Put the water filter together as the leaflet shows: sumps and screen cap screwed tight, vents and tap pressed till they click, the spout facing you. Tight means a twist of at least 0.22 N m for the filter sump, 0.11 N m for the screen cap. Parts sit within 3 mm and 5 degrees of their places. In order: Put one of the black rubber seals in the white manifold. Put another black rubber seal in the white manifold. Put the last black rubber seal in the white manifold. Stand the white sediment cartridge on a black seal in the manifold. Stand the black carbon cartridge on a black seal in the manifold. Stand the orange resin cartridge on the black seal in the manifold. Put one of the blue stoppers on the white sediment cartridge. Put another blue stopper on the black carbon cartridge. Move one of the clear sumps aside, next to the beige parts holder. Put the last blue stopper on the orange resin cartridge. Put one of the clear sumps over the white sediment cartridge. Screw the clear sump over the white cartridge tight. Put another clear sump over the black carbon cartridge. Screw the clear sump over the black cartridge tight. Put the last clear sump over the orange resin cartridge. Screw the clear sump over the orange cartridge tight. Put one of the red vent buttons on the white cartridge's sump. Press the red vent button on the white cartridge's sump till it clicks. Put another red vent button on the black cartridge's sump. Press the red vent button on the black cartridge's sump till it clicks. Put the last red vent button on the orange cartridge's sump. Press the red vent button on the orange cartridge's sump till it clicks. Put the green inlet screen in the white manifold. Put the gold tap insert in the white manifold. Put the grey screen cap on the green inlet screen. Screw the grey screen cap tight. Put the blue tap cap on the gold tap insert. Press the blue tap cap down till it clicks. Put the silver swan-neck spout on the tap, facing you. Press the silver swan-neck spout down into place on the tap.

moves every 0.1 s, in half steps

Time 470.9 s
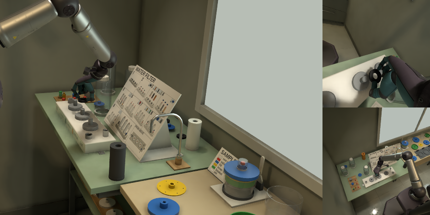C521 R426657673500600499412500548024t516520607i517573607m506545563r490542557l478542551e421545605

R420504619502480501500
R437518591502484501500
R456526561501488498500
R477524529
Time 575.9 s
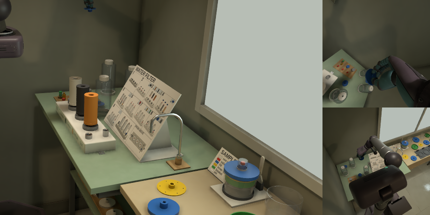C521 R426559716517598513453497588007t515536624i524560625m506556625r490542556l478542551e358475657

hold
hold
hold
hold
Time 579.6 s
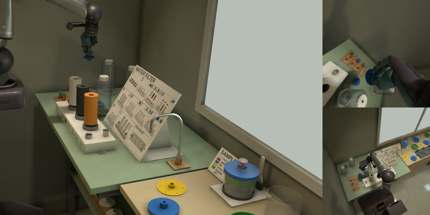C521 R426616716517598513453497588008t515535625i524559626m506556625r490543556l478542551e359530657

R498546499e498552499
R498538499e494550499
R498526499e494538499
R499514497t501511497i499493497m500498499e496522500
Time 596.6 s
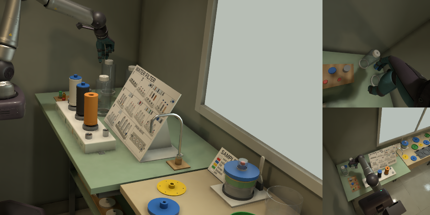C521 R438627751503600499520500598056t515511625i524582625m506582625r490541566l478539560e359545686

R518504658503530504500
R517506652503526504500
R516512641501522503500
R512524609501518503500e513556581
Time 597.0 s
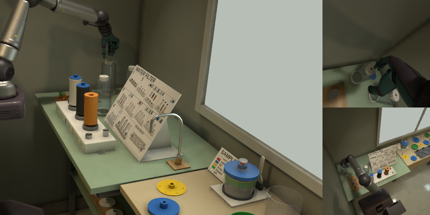C521 R441629777501600499535500594056t515511625i524582625m506582625r490541566l478539560e362554702

R509532574502512501500e509546561
R503526538
R503514513
R500502500501502498500
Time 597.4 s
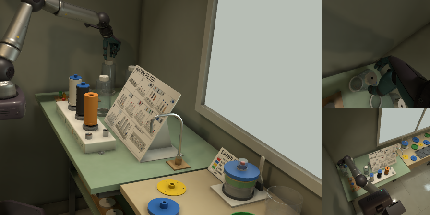C521 R442633784500600500539500592056t515511625i524582625m506582625r490541566l478539560e363559710

hold
hold
hold
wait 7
R502516496
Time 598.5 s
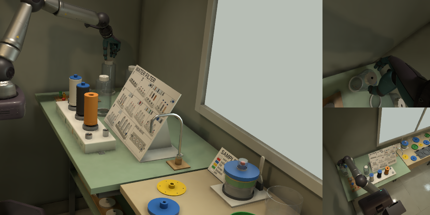C521 R442633784501600500539500592056t515511625i524582625m506582625r490541566l478539560e362559710

R502532496t500506500i500494500m500494500
R502536496t500512500i500488500m500488500
R500524496t500512500i500488500m500488500
R499510497502498501500t500510500i500494500m500493500
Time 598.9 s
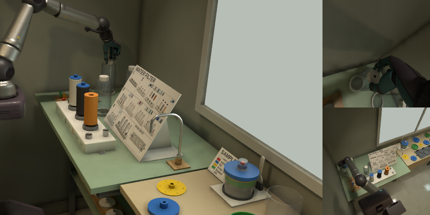C521 R442638784501600500539500592037t515520625i524571626m506571625r490541566l478539560e364561711

Rt500497500i500499500m500498500
Rt501508498i499495499m500496499r500500499l501500499
Rt501519495i499490497m500492497r500500497l501500497
Rt502527492i498487496m500489496
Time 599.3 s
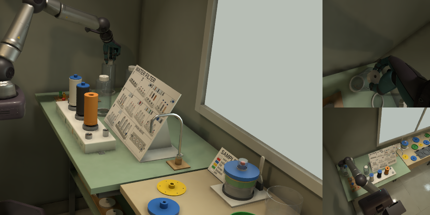C521 R442639784500600500538500592035t515520624i524570625m506570625r490541564l479539558e364561711

Rt502526493i499488497r500500497l501501497
R499498497t502526493i498487497m499489496r500500497l501501497
R499496497
R499480493r500500497l500500498
R499466484500504500500
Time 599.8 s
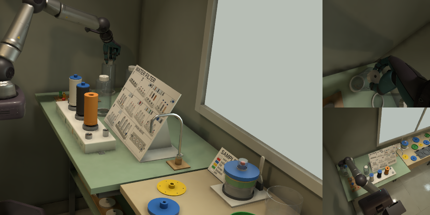C521 R442639784500600500538500592034t515521624i523570625m506570625r490540560l479540555e364560711

R499458459500508500500r500501497l500500498
R499464428500512500500
R499476392500520500500e466454449
R498484367500526500500i499486497r500501498l500501499e458450438
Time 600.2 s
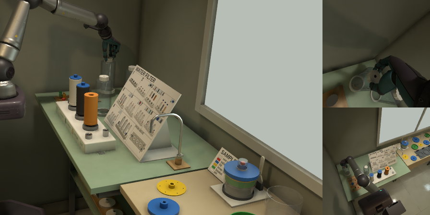C521 R442633774500600500545500589034t515521624i523570625m506570625r490541558l479540553e360555704

R496488354500530500500
R496490350498532499500
R495492356498530499500r500501499l500501499
R496498368499526502500
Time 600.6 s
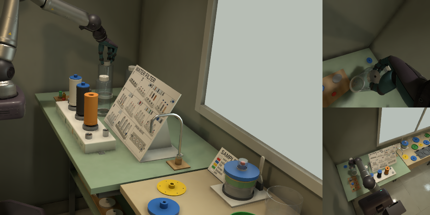C521 R442631748501600500561499580034t515521624i524570626m506570625r490542556l478541552e353546691

R495514399499520502500
R500528430499514502500
R498526463
hold
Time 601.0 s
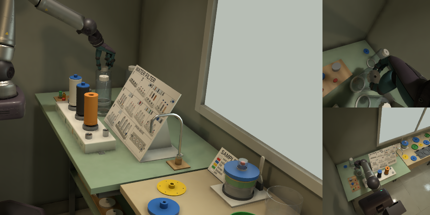C521 R441635735500600500568500573034t515521624i524570626m506570625r490543556l478542551e352543684

hold
hold
hold
hold
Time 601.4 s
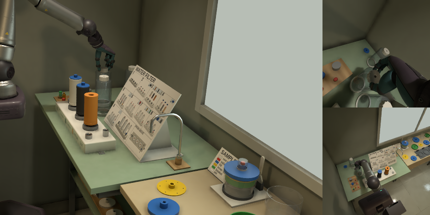C521 R441636734500600500568500573034t515521624i524570626m506570625r490543556l478542551e352543684

hold
hold
hold
R501506498
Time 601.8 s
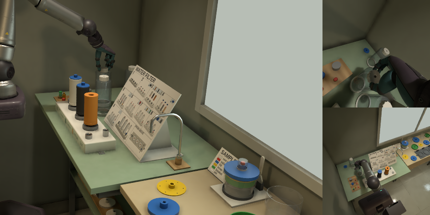C521 R441636734500600500568500573034t515521624i524570626m506570625r490543556l478542551e352543684

R501514498
R501516498
R499512497
R498506499501500498500
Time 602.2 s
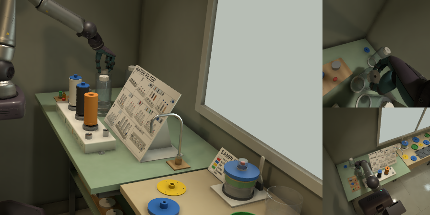C521 R442638734500600500568500573034t515521624i524570626m506570625r490543556l478542551e353544685

hold
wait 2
Rt502520496i498490498m500492498
R499498497t501507499i499496499m500497499
R499480497t500499500i500501500m500501500e488500501
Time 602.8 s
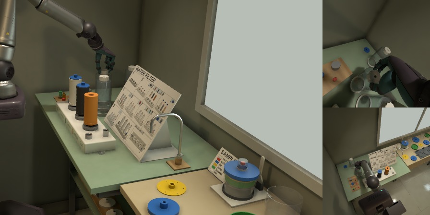C521 R442638734500600500568500573035t515520624i523570626m506570625r490543556l478542551e353544685

R500460504t500497500i501503500m500503500
R508446529496502498500t500496500i500505500m500505500
R517450558495504497500t501505500i500498500m501499500r500498510l501497509
R531474597489508495500t501515498i499492499m501494499r500498508l501498507
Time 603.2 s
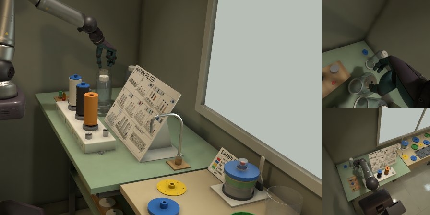C521 R442632737501600499568500573042t515517624i524574626m506574625r490542556l478541551e350545688

R539496617488508492500t502524495i499487497m500489497r500499504l501499503
R529506593492506494500t500503500i500498500m500499500r500500503l500500502
R514504548t499493502i500504501m500502502r500500502
hold
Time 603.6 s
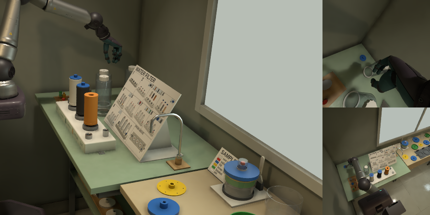C521 R448631755504600493571502570019t516532623i523566625m506567624r490540564l479539558e352552703

Ri500502500r500500501
hold
hold
R518520543497502496500
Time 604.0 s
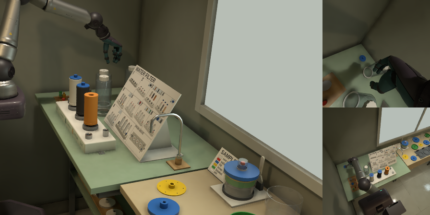C521 R448631755504600493572502570030t515524625i523569625m506569626r490540566l479539559e352552702

R538544589495504493500e522568590
R552568623496504491500
R555578625
R560588611503504495500
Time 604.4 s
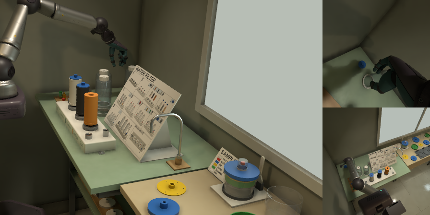C521 R455639770508599490573501568030t515524625i523569625m506569626r490540566l479539559e358565718

R562600599505506498500
R562616577505510498500
R558624554504514500500e561620551
R545616530504514502500e547606540
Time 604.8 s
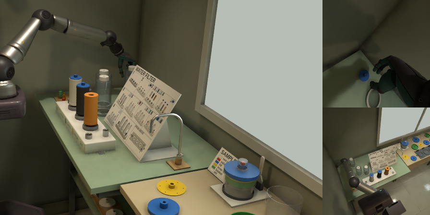C521 R467660788508599491576500564030t515524625i523569625m506569626r490540566l479539559e369585730

R531598514502512501500
R517560502
R505528498
R501506498
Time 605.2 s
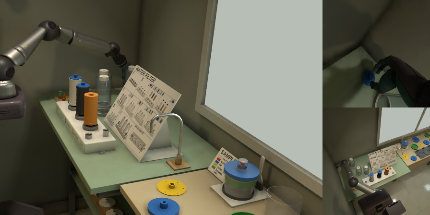C521 R471673790507599491580500560030t515524625i523569625m506569626r490540566l479539559e373596733

hold
hold
hold
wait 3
R497514496504500497500
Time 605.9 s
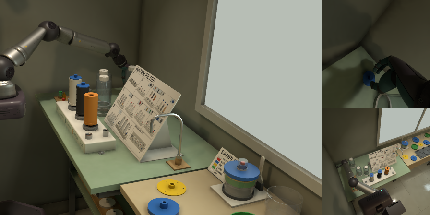C521 R471673790507599492580500560030t515524625i523569625m506569626r490540566l479539559e373596733

R497528496505500496500t500507500i500496501m500494500
R497530496505500496500i500496501
R499520497t500506500i500495500m500494500
Rt500505500i500493500m500494500
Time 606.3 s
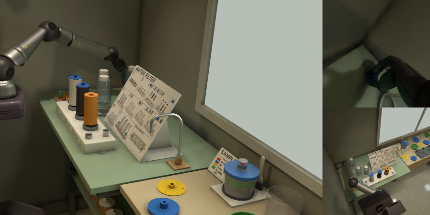C521 R471678790509599494580497560018t515531625i523564626m506563626r490540566l479539559e373597734

Rt500505500i500493500m500494500
Rt500505500i500493500m500494500
Rt500501499i500492499
Rm500499499
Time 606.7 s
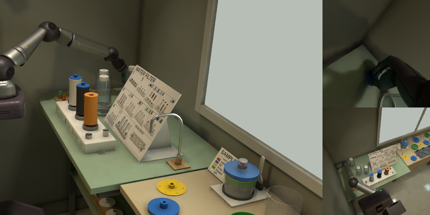C521 R471678790509599494580497560010t514532625i524557626m506558626r490540566l479539559e373597734

Rt501507498i500497499m500496498
Rt502514497i499498499m500495498r500500498l500501498
Rt502513497m500496498r500500497l501500497
R499500497t502512497i499496498m499495498l501501497
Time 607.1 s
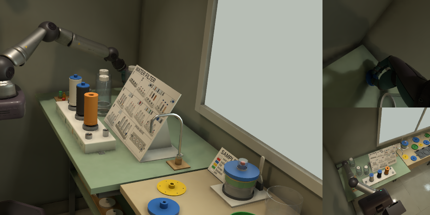C521 R471678790509599494580497560009t515534625i524557626m507558626r490540563l479539557e373597734

R499496497t501513496i499494497m499493497r500500497l501501498
R499480497r500500497l500500498
R499456497t501511496i499495498m500494497l500500498
R499420497501498498500t501509497i499496499m500495498r500500497l500500498
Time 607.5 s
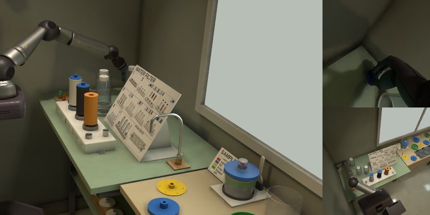C521 R471674790509599494580497560008t515534624i524557625m506558626r491540560l479540554e373595733

R499392497500496500500l500501498
R497368496500492500500r499501497l500501498
R499354493500492500500l500501498e496446473
R497348487500490500500e495444470
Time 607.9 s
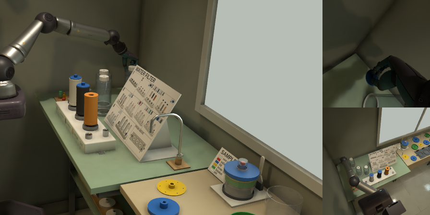C521 R471652789510599494577496564008t515534624i524557626m506558626r490541557l478541552e371586729

R495348479500490500500r500501499
R492358462500490500500
R491372444500490500500
R484396418500490500500
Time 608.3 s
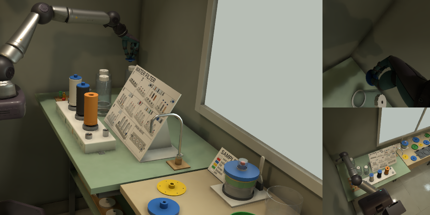C521 R470628783510599495573496568008t515534624i524557626m506558626r490542557l478541551e370574722

R479418395500488500500
R473442372500488500500e462414425
R471462359499486502500e464418417
R470482352499486502500e467424411
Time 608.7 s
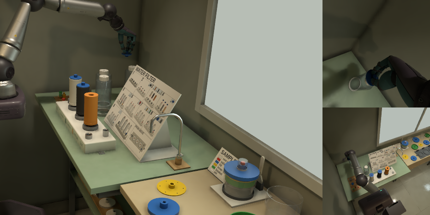C521 R465618761511599496568496574008t515534624i524557626m506558626r490542557l478541551e363559709

R472494349499486502500t501511497i498495498m500494497r500501499e473432403
R470502348500486500500t502512497i498494498e476440402
R470504348499486502500t501511497i499495498
R470504348499486502500t501512496
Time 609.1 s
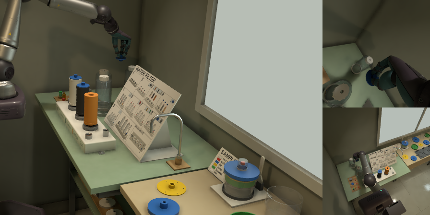C521 R460618735511599497561496579008t515534625i524557625m507558626r490543556l478541551e359547692

R470504348499486502500t501513496i499494498
R470506348500486500500m499493497
R470506348500486500500
R470506348500488500500t501511497i498495498m500494497
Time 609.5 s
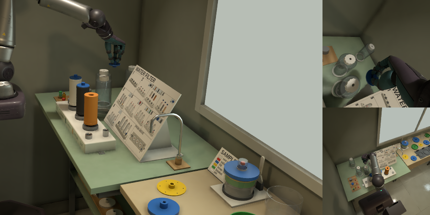C521 R456619712511599498555496583008t515535624i524557625m506558626r490543556l478541551e355541675

R469504349499488502500t501510498m500495498
R469504349499488502500t501509498
R469504349499488502500t501511497
R470506348500488500500t501513496m500494498
